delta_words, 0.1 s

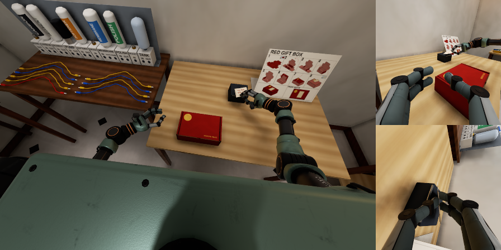R 351 618 533, -52 43 74, -25 -90 35, 0, tips 0 -5 145, 12 7 146, -12 8 146. L -144 568 362, 82 9 57, 57 -2 -82, 21, tips 0 20 145, 12 -18 147, -12 -18 147. Base. Camera 738, 0 89 46, 100 0 0

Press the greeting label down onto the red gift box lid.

R left 15 up 32 near 15 ccw 1 tipleft 1t500511494i500490495m500492496 L right 38 up 2 away 36 tipnear 2 cw 12 tipleft 7 close 8t500496500i500505500m500505500 B500500500
